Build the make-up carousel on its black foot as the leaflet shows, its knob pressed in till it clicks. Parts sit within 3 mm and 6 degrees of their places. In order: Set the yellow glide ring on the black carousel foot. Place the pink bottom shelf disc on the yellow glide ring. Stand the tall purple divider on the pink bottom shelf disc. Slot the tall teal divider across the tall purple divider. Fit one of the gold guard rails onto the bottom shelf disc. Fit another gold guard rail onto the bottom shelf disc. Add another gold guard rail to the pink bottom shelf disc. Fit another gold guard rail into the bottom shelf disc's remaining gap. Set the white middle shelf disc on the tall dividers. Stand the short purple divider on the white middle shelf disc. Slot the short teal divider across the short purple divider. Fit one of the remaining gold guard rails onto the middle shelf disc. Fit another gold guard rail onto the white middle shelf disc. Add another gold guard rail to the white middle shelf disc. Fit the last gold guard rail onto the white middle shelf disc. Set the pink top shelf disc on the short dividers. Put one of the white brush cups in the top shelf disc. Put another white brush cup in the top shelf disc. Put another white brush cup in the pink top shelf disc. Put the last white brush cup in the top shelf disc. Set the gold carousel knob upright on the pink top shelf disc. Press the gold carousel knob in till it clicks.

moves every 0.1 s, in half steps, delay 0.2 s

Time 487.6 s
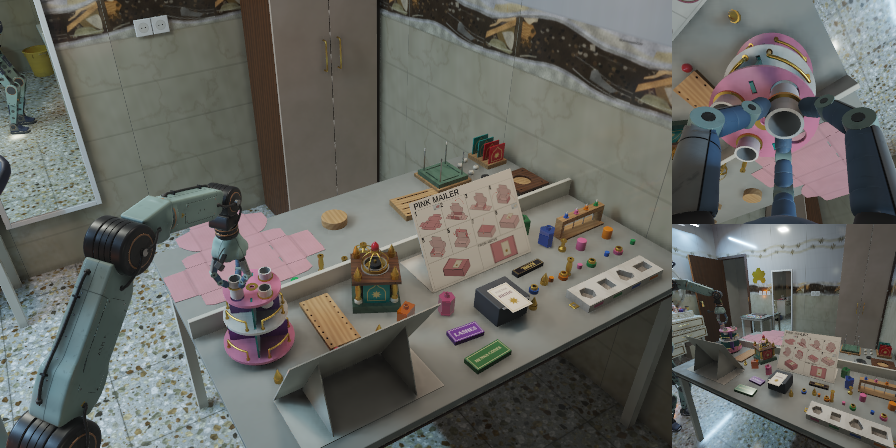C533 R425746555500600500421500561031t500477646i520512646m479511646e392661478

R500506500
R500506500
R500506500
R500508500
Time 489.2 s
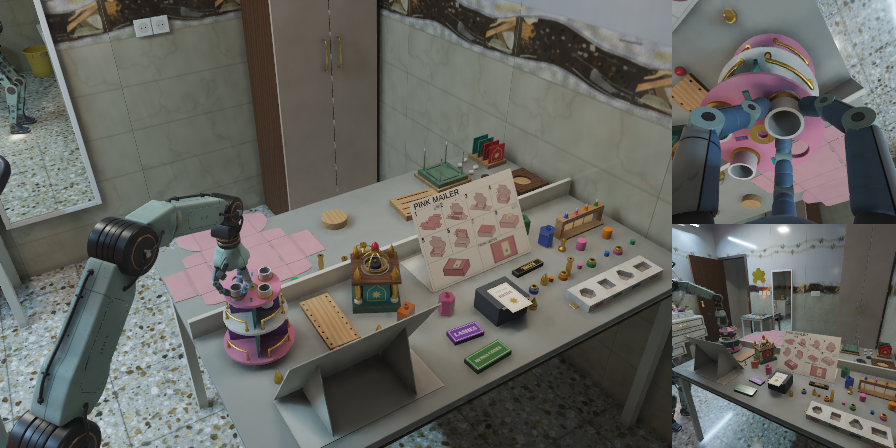C533 R425754555500600500421500561031t500477647i521512646m479511646e392663479

R500506500
R500506500
R500506500
R500506500t501509496i489492495m508494496
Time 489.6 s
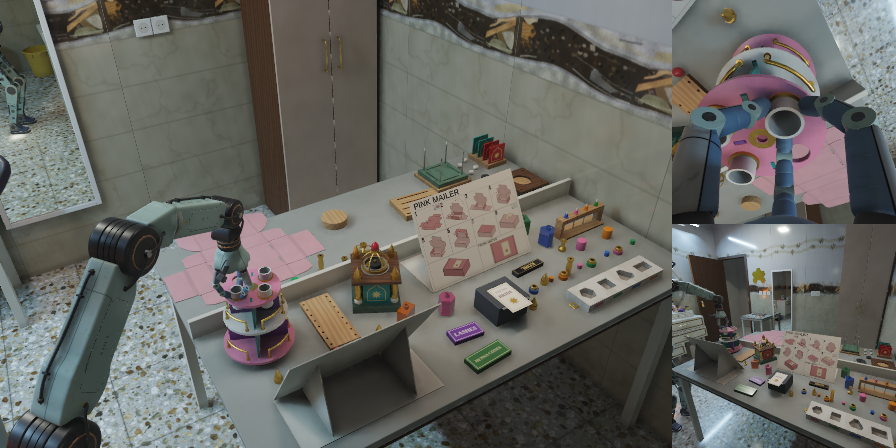C533 R425755555500600500421500561031t500477647i521512646m480512646e393663480

Rt501510496m509494496
Rt501510496
R500500500i487491494m511493495
hold
Rt501511495
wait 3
Rt500506498i493495497m506496498
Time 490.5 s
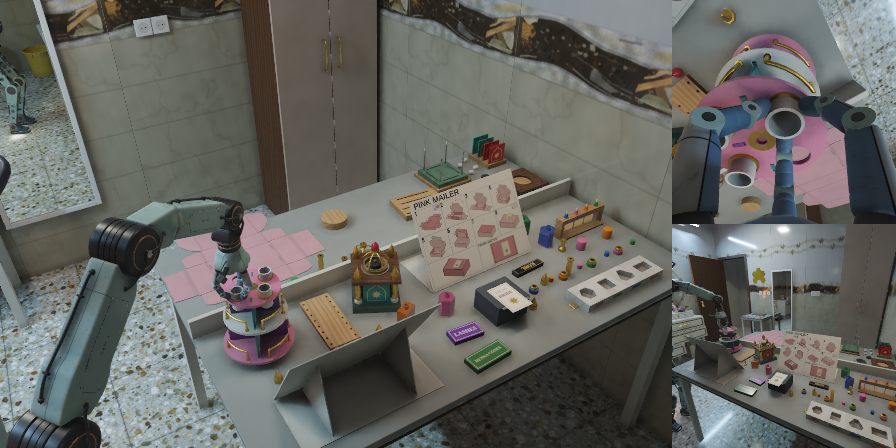C533 R425756555500600500421500561031t500478646i521512646m480512646e393664480

Rt500501500i499499500m501500500
Rt500498500i502501500m498501500
Rt500496500i503502500m497502500
Rt500493500i505503500m495503500
Rt500494500m495502500
Rm497501500
Rt500499500i501500500
